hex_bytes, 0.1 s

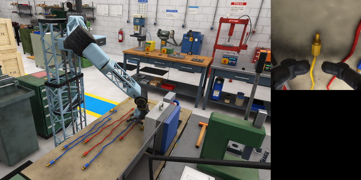R 102 728 1065, 16 94 32, -86 -3 51, 19, tips 0 -22 158, 30 125 157, 0 20 160, -30 125 157. Base. Camera 746, 2 40 92, 100 -5 0

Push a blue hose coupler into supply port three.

7FF7F77FB800800800DBA800813806800800800800800800800800800800800800
